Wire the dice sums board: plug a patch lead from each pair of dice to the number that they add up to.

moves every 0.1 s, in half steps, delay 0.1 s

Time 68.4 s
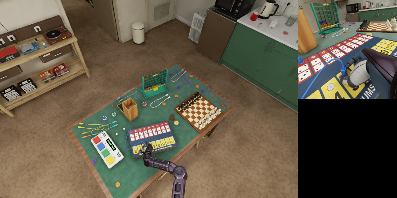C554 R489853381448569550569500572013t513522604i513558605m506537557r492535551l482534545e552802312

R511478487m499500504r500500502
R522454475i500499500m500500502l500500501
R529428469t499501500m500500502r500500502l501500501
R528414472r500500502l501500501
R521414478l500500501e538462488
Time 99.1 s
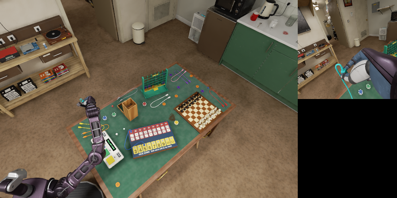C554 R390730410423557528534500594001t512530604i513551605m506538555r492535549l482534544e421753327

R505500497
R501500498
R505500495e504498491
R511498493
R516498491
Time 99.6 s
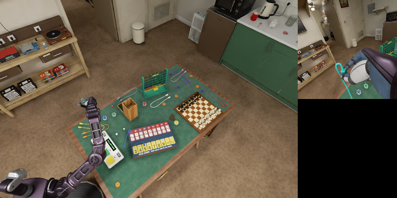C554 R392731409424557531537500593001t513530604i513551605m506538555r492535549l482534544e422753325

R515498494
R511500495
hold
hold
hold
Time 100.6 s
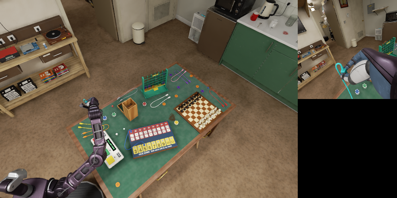C554 R395730408424557531537500593001t513530604i513551605m506538555r492535549l482534544e423753324

B496497501
B490494503
B483490506
B477486507
B471482509
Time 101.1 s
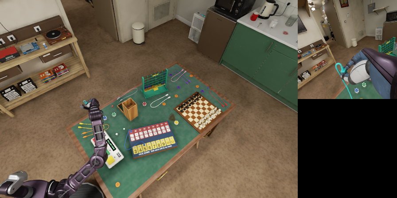C554 R397731405424557530536500593001t513530604i513551605m506538555r492535549l482534544e425753322

B465478511
B460475513
B456472513
B452470515
B447466517
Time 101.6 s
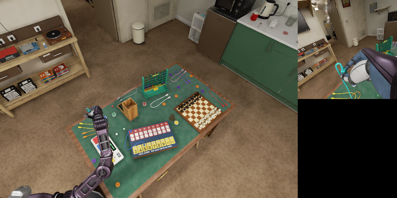C554 R405730389423557527533500595001t513530604i513551605m506538555r492535549l482534544e436753308

B444464518
B441463518
B438461519
R497498497 B436459520
B436459520
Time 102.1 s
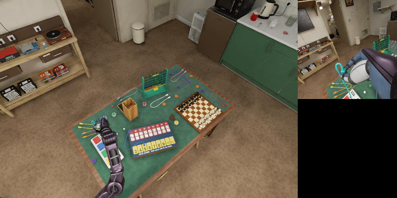C554 R419730366421557521526500597001t513530604i513551605m506538555r492535549l482534544e455753288

B436459520
B435459520
B435459521
B438460520
B439461519
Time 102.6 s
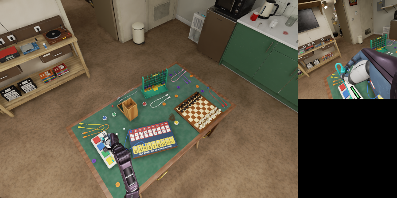C554 R436730341420557516519500598001t513530604i513551605m506538555r492535549l482534544e477753266

B441463518
B445465517
B448467516
B451469515
Rt500505499i501494498 B457473514
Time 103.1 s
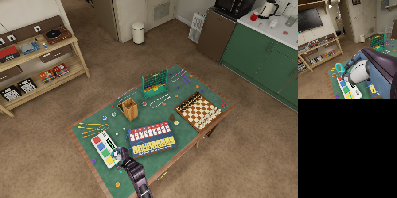C554 R454730319419557510512500599001t513530604i513551605m506538555r492535549l482534544e502753246

B462476512
B467479511
B473483508
B478487507
B485491505
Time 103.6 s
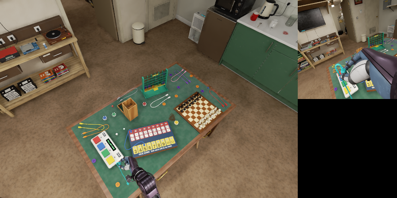C554 R463730309418557508509500600002t512529604i514550605m506538555r492535549l482534544e513753238

B491494503
hold
B501495500
B505488500
B508480500
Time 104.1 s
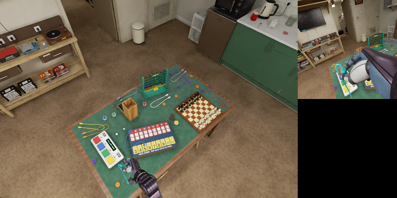C554 R465730307419558507508500600002t512529604i514550605m506538555r492535549l482534544e517753236

B510472499
B512465499
B514459499
B517454499
B519449499
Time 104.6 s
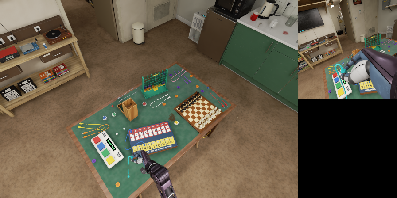C554 R480730320418557507509500600002t512529604i514550605m506538555r492535549l482534544e529753246

B520444499
B521440499
B522437499
B523436499
Rt502506498 B524434499
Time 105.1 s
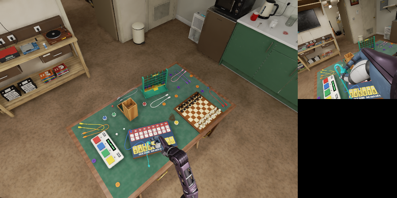C554 R506730343418557507509500600002t512529604i514550605m506538555r492535549l482534544e557753271

B524435499
B523437499
B522439499
B521441499
B519446499
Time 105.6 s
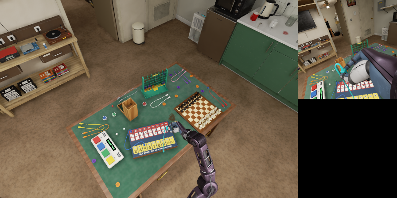C554 R530730363418557508509500600002t513529604i514550605m506538555r492535549l482534544e579753289

B518449499
B516455499
B514460499
B512467499
B510474499
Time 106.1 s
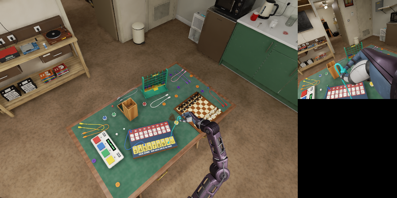C554 R550731380418557508510500600002t513529604i514550605m506538555r492535549l482534544e599753306

B507482500
B503489500
hold
hold
hold
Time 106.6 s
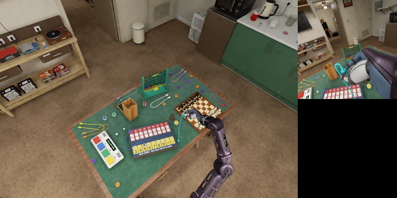C554 R556730384418557508510500600002t513529604i514550605m506538555r492535549l482534544e606753312

hold
hold
hold
hold
hold
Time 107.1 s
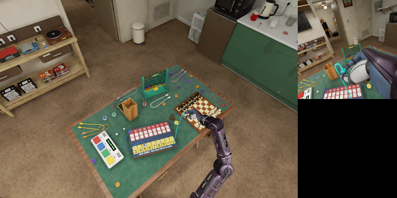C554 R556730384418557508510500600002t513529604i514550605m506538555r492535549l482534544e606753312

hold
hold
hold
hold
hold
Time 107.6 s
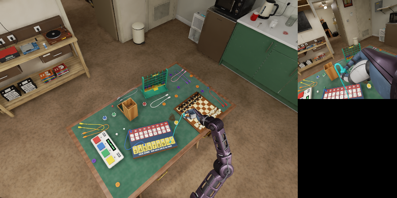C554 R556730384418557508510500600002t513529604i514550605m506538555r492535549l482534544e606753312

hold
hold
hold
hold
R501498498 B501502499
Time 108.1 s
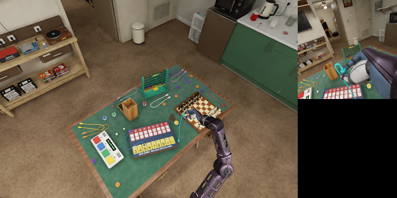C554 R556730384418557508510500600002t513529604i514550605m506538555r492535549l482534544e606753312

R503498495 B503504498
R505498495500498500500 B505506496
R507500494 B507508495
R511500493500496500500 B509510494
R512500493 B510512493
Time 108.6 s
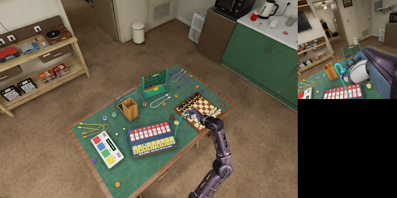C554 R556730384418557508510500599002t513529604i514550605m506538555r492535549l482534544e604754312

R511498493 B510512493
R511500493500498500500 B509511493
R510498491500496500500 B507509494
R512500493 B506508495
B504506497
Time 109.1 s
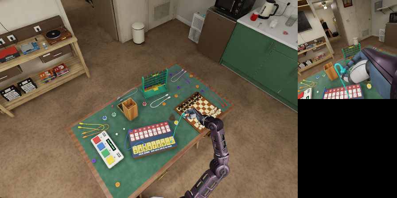C554 R556730384418557508510500600002t513529604i514550605m506538555r492535549l482534544e601755312

R501498496
hold
hold
hold
hold
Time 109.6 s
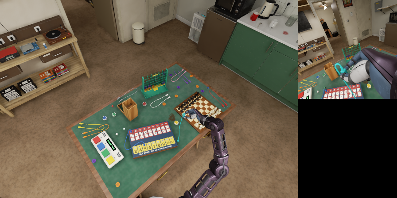C554 R556730384418557508510500599002t513529604i514550605m506538555r492535549l482534544e600755311

Rt500506498i500495499
hold
hold
hold
hold
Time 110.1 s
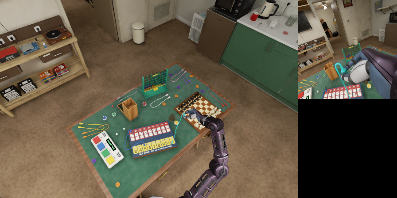C554 R556730384418557508510500600001t513530604i513551606m506538555r492535549l482534544e600755311

hold
hold
hold
hold
hold
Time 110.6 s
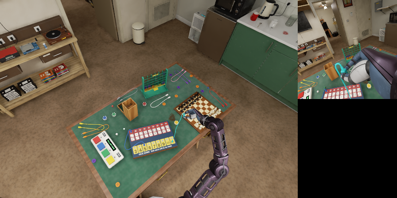C554 R556730384418557508510500600001t513530604i513551606m506538555r492535549l482534544e600755311

hold
hold
hold
hold
hold
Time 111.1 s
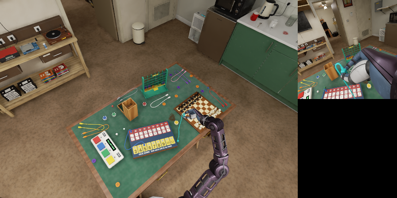C554 R556730384418557508510500599001t513530604i513551606m506538555r492535549l482534544e600755311

hold
hold
hold
hold
hold
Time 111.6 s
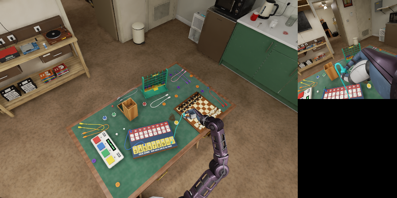C554 R556730384418557508510500599001t513530604i513551606m506538555r492535549l482534544e600755311

Rt500505499i501493498
R496502501499500498500
R489510511499500490500
R481522522499500482500
R476538527498500478500
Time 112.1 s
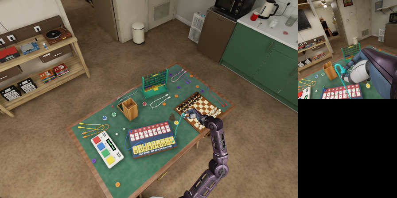C554 R555732386421560508510500600002t512529604i513550605m506538555r492535549l482534544e599754312

R479550522499500482500
R489556511499500490500
R494550502
R492534502
R484522510
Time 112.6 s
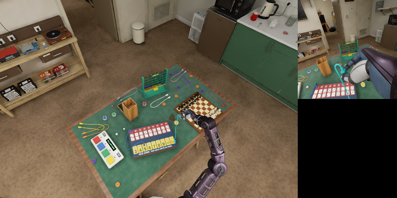C554 R552743390427568507510500600002t512529604i513550605m506538555r492535549l482534544e599757314

R478514518
R477514521
R479514516
R486512508
R490508503
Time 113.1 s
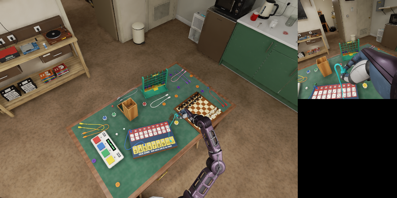C554 R548747394427568507510500600002t512529604i513550605m506538555r492535549l482534544e598759316

hold
hold
hold
hold
R474498482e506494490
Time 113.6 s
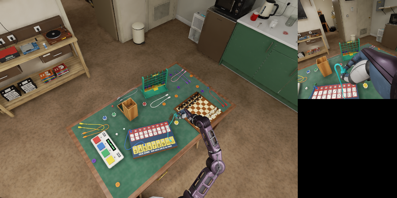C554 R547748394427568507510500600002t512529604i513550605m506538555r492535549l482534544e598759317

R452500467
R433500460
R431502465
R428506472
R429506476
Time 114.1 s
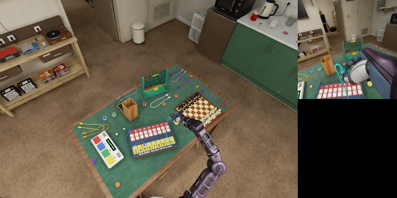C554 R535749388427568507510500600002t512529604i513550605m506538555r492535549l482534544e598758315

R430506479
R430506479e480480503
R432506479
R430506477
R432510479
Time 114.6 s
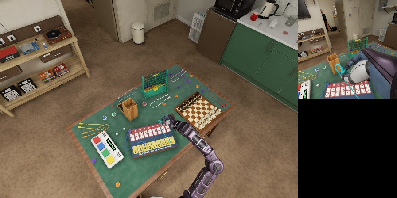C554 R519750383427568507510500600002t512529604i513550605m506538555r492535549l482534544e594754316

R432518479t502506498i501494498
R441540481
R450564482501502502500
R457582487501502504500e504514507
R460586488502502506500
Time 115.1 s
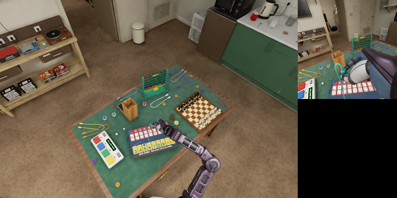C554 R504762379426567508511500599002t513529604i513550605m506538555r492535549l482534544e590753319

R461586488
R461588488501502504500
R462590491501502504500
R462594498502504506500
R466600511505506509500e482540534
